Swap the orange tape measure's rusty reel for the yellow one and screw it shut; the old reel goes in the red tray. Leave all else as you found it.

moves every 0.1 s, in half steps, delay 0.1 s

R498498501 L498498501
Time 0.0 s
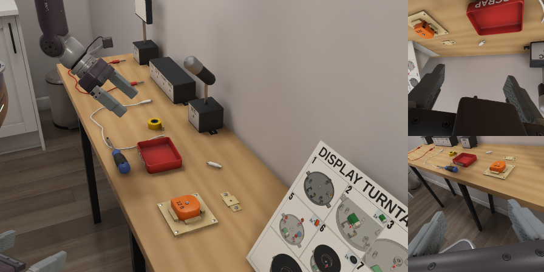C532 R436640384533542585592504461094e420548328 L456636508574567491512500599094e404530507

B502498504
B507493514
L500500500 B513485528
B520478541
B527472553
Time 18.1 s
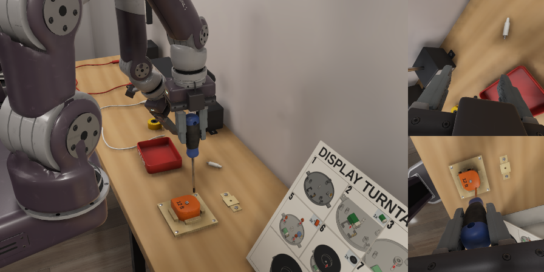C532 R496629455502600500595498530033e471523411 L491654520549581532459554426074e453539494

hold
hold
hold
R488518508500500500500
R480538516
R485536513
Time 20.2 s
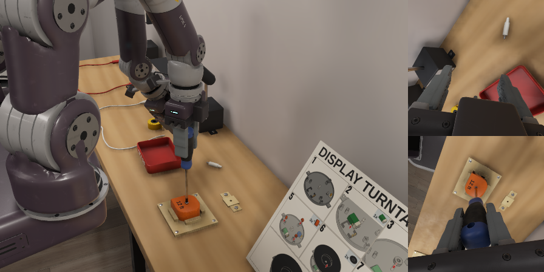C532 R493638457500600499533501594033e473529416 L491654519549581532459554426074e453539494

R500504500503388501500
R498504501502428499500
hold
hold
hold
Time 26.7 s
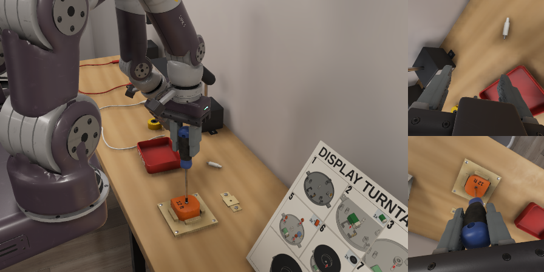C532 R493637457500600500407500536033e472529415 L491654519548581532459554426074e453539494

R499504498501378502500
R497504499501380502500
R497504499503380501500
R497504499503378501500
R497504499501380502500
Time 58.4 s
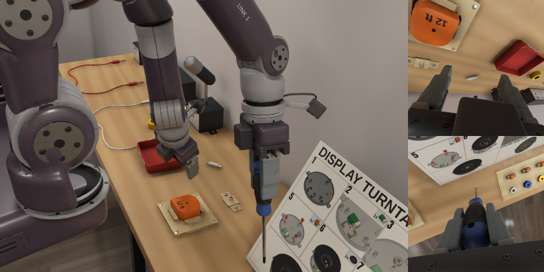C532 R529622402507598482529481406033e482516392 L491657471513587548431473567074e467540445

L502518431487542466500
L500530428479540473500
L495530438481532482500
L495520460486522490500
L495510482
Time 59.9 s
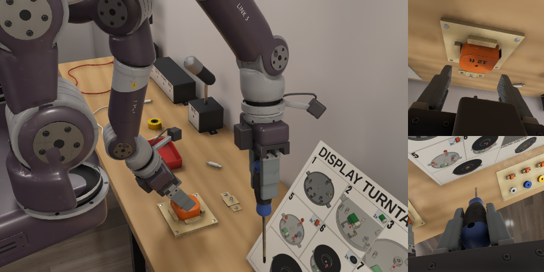C532 R529622402508598482529481406033e482516392 L494670455553581526456500590074e468554439

L513522508
hold
L498502501
L497498499500500500483
hold
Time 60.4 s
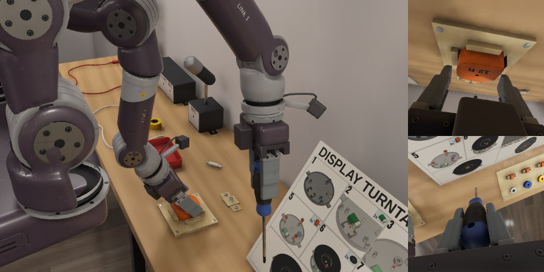C532 R529622402508598482529481406033e482516392 L498675456553581526457500590074e470559441

hold
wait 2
L497498502500500500496
hold
L497498499
hold
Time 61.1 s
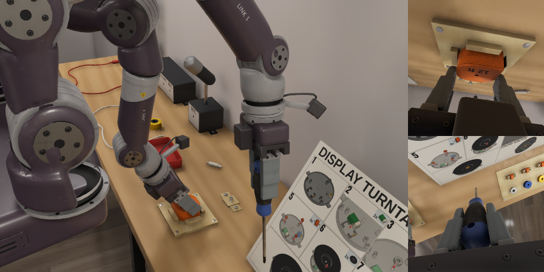C532 R529622402508598482529481406033e482516392 L497675457553581526457500590060e470559441

hold
L498494501
L498488501
hold
hold
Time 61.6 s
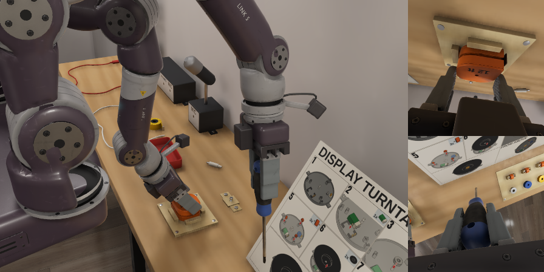C532 R529622402508598482529481406033e482516392 L498673456553581526457500590060e470558441

hold
L497482499
L497468499
L499460491
L503462479
L510476450
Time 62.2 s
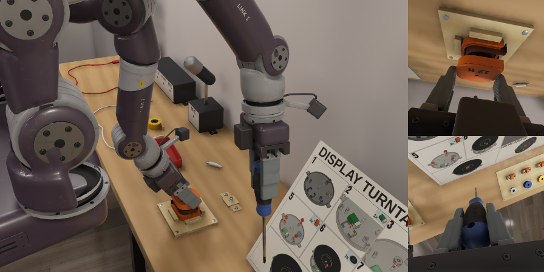C532 R529622402508598482529481406033e482516392 L498668456553581526457500590060e468553441

L515492422
L518508408
L517518407
L517528414
L515534425
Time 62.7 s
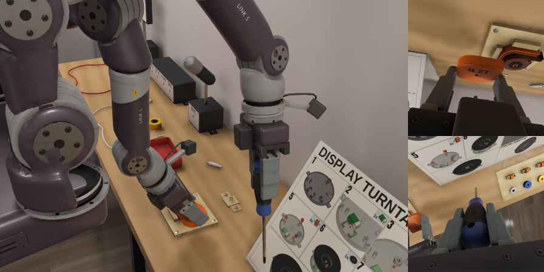C532 R529622402508598482529481406033e482516392 L502667436553581526456499590060e464552424

L508544451
L502548477
L499540496
L498528501
L497514502
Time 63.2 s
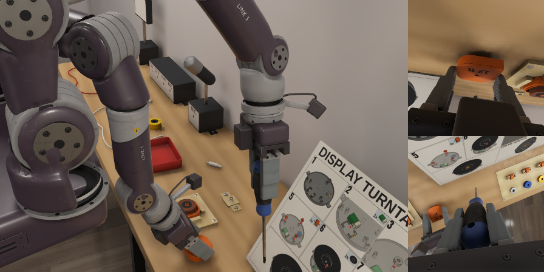C532 R529622402508598482529481406033e482516392 L505678425553581526456500590060e464564416

hold
hold
L497500502500500500514
L495502503
hold
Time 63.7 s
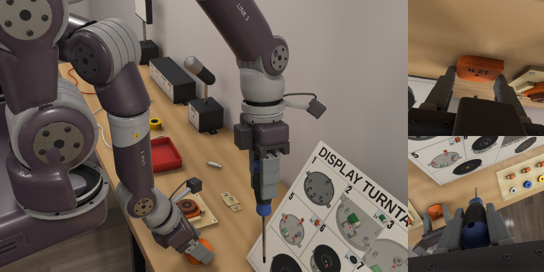C532 R529622402508598482529481406033e482516392 L505680425553581526457500590073e464565416

hold
hold
hold
L497498499
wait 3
L494478499
L488456501500500500488
L480440513
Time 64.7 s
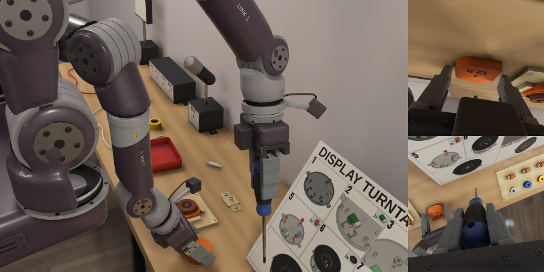C532 R529622402508598482529481406033e482516392 L504679425553581526457500590074e464564416

L475436534502500499500
L471448565
L469466591
L464478597
Re500502500 L457482587500498500500e517484561
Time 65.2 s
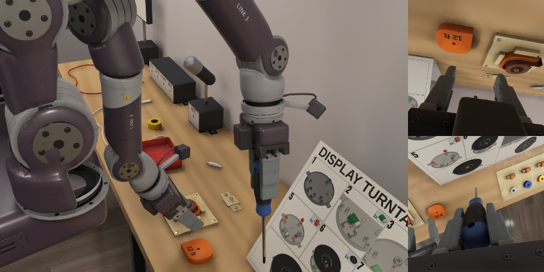C532 R529622402508598482529481406033e482516392 L498666437553581526457500590062e463551424

L459486564
L467490541500498500500
L481496522500500500500
L493498507500500500500
hold
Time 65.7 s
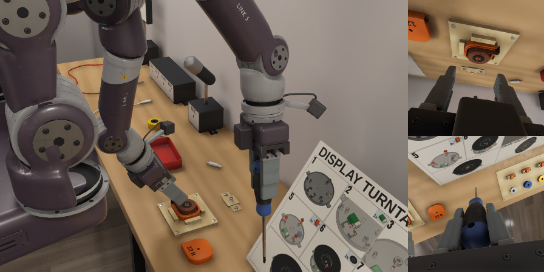C532 R529622402508598482529481406033e482516391 L490663452553581525456500590062e465548436

hold
L510516508500498500500
L519532514500496500500
L524540515
L524540515500498500500
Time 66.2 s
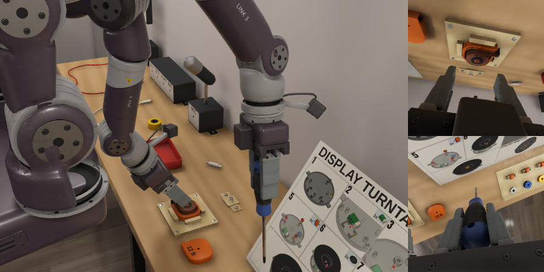C532 R529622402508598482529481406033e482516392 L492667454552581526455500589062e467551437

L521534513
L516526509
L506514506
hold
hold
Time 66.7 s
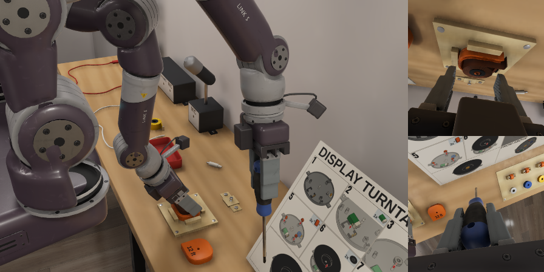C532 R529622402508598482529481406033e482516391 L498675457552581527454500589062e470559441

L497498499499500498479
hold
hold
hold
L498498501500500500496
hold
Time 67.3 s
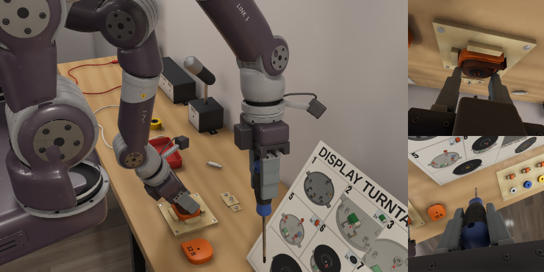C532 R529622402508598482529481406033e482516392 L497675456552581527454500589044e470559441

hold
hold
L497484499
L497470499
L497464499
L497462502
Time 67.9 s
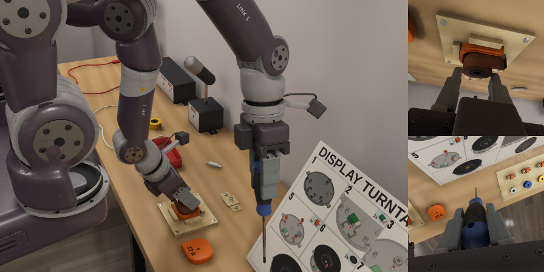C532 R529622402508598482529481406033e482516392 L497671456552581526454500589044e469556441

L494456509500496500500
L488454522500488500500
L471470558502470499500
L456490592502452499500
L445502612502442499500
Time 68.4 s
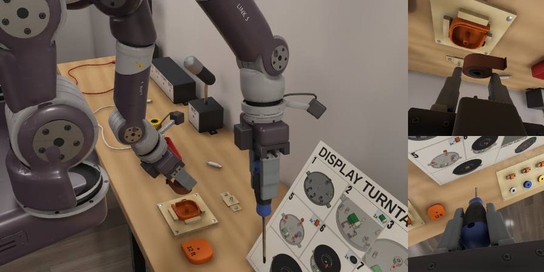C532 R529622402508598482529481406033e482516392 L493662465548581534442501581044e466547444

L441504617501438502500
L439502618501436502500
L439502613503436501500
L442502604503442501500
L449502592502448499500
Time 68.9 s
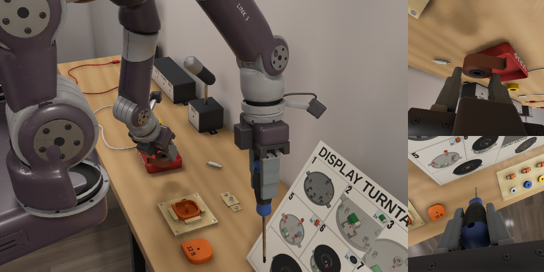C532 R529622402508598482529481406033e482516391 L479664495522581554408500538044e467547462

L460502570502460499500
L472502548503474501500
L484500523501486502500
L494498506
hold
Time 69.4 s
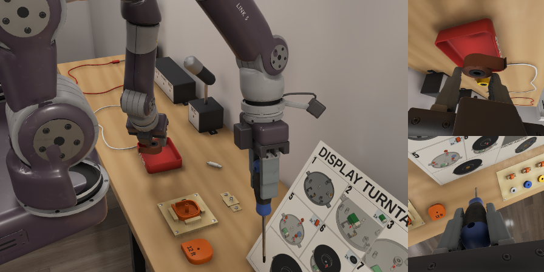C532 R529622402508598482529480406033e482516391 L471664509507581558401500513044e465548474

hold
hold
hold
L503506512
L509514528
L515524540
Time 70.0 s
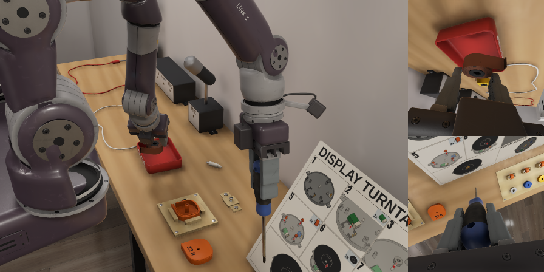C532 R529622402508598482529481406033e482516391 L472665510507581558401500513044e465549475

L516530545
L510536532
L504538514
L499532503
L499522498501500497510
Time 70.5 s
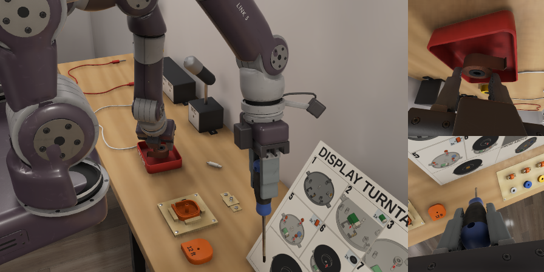C532 R529622402508598482529480406033e482516391 L475675518507581558401499513044e466558482

L499510498
L497502499500500500500
L497500499
hold
hold
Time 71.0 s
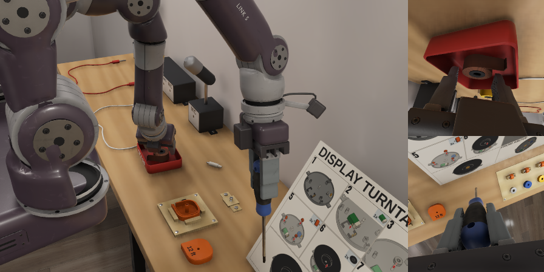C532 R529622402508598482529480406033e482516391 L475677518507581558401500513054e466561483

hold
L497478495
L494454492500500500508
L494432494500498500500
L490426507500494500500
L482452546500486500500
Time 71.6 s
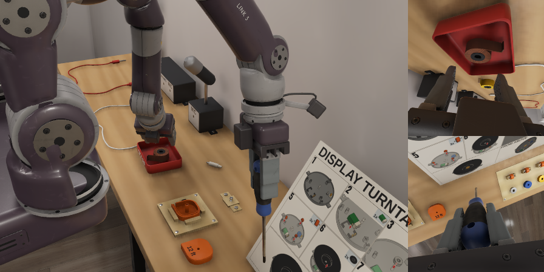C532 R529622402508598482529480406033e482516391 L475667517507581558401500512062e464553481

L478486585500478500500
L478504607500476500500
L477506609500476500500
L477506605501476502500
L477504595503478501500
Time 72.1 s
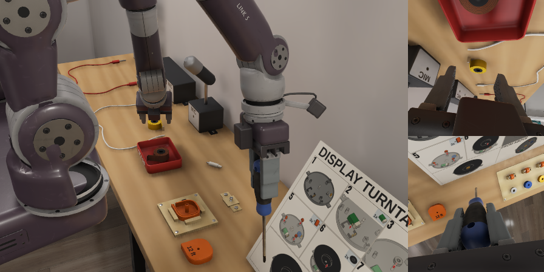C532 R529622403508598482529481406033e482516391 L469664541496581558400500493062e457550495

L481502573502484499500
L489500551502488499500
L493500526
hold
L500498500500500500500
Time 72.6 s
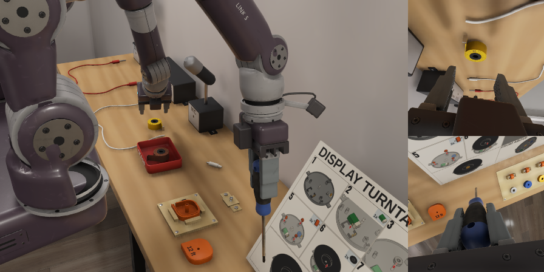C532 R529622402508598482529480406033e482516391 L466665555489581558402500481062e453554504

hold
hold
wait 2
L498498497
hold
hold
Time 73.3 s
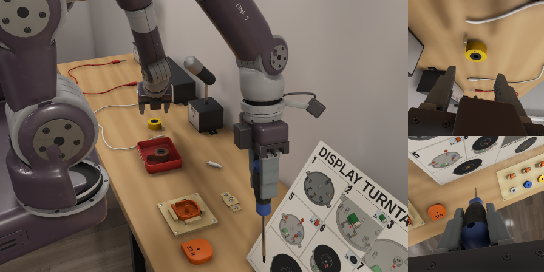C532 R529622402508598482529480406033e482516391 L466665555489581558402500481062e453554504

hold
L498518511
L497538524
L497548531
L497544531
L495538525
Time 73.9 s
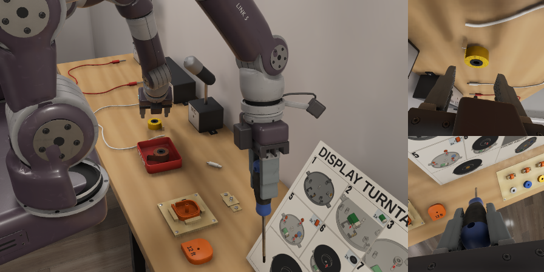C532 R529622402508598482529481406033e482516391 L466671559489581557402500481062e452561507

L496528519
L497514509
hold
L499498498
L500498500500498500479
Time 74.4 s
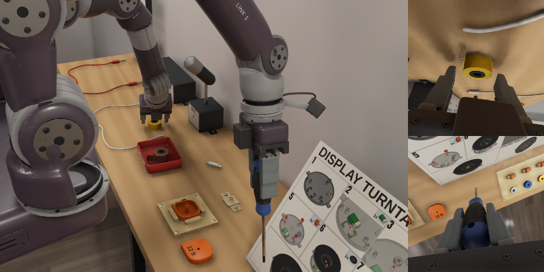C532 R529622402508598482529480406033e482516391 L465678564489581558402500481062e451568510

hold
hold
hold
L496498498502500499495
hold
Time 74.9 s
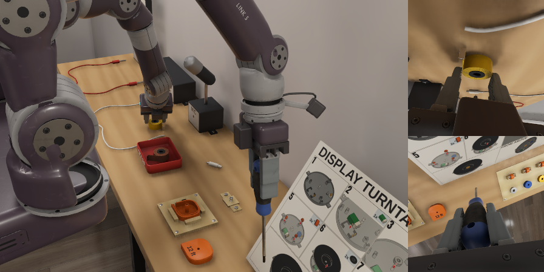C532 R529622402508598482529480406033e482516391 L465678564489581557402500480044e451568510

hold
L499498498
hold
L499496498
L499480498
L499462498
L498448494499496498500
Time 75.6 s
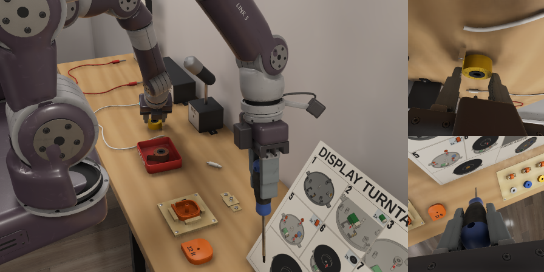C532 R529622402508598482529480406033e482516391 L465677564489581558402500481044e451567510

L499444484498488497500
L502458460494470492500
L503474436493452486500
L504484423492442484500
L505488417492438484500
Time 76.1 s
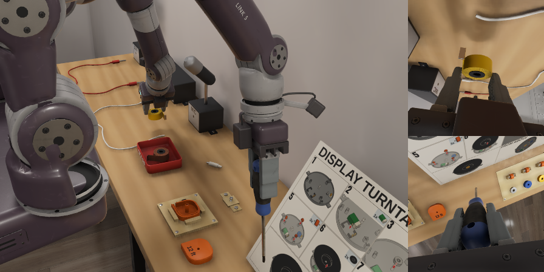C532 R529621402508598482529480406033e482516391 L466666556484584552408506461044e453555505

L505490415492436484500
L505492415491434487500
L506494416491434489500
L508496415491434489500
L511498416491434489500
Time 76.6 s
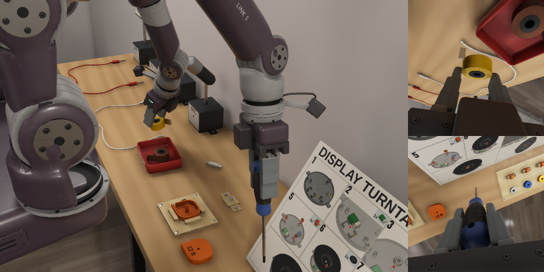C532 R529622402508598482529480406033e482516391 L468663535470590533445512417044e458551497

L511498416492434491500
L512498417491434494500
L511498420489434495500
L514498423491434497500
L515498425491434497500
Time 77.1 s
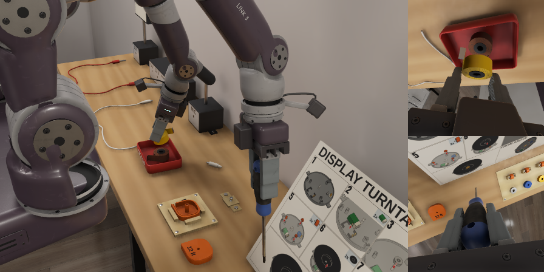C532 R529622402508598482529480406033e482516391 L472663513466594506502508400044e461549492

L515500425491434497500
L516500427490434499500
L518500430488434501500
L518500433488434501500
L519500434488432501500
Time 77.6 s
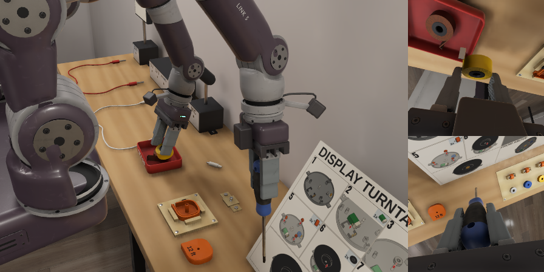C532 R529622402508598482529480406033e482516391 L477663495471594480558500418044e462549490

L518500437488432501500
L520500441487434502500
L520500443487434502500
L522500447487434502500
L523502448486434504500
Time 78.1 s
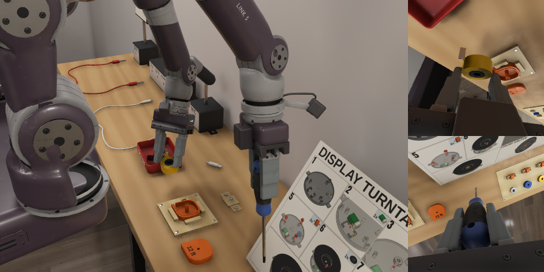C532 R529622402508598482529480406033e482516391 L483664479489590458594495465044e462549490

L523504451485434503500
L522506454485436503500
L521506459485440503500
L517506464485446503500
L514504474489458502500
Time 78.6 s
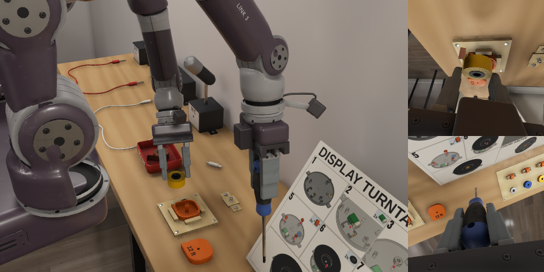C532 R529622402508598482529480406033e482516391 L489665466514584447597497522044e462551488

L509502482493470500500
Le512500499
L498500497
hold
L497498499500498500500
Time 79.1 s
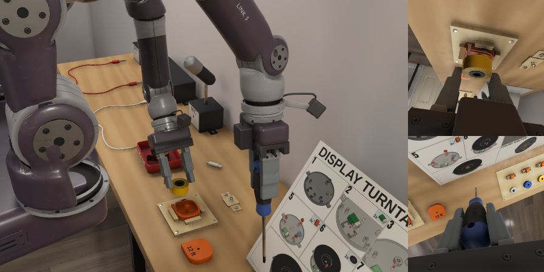C532 R529622402508598482529481406033e482516391 L491666462526581447590500544044e463552487

hold
L497498499500500500500
hold
hold
L505500489500496500500
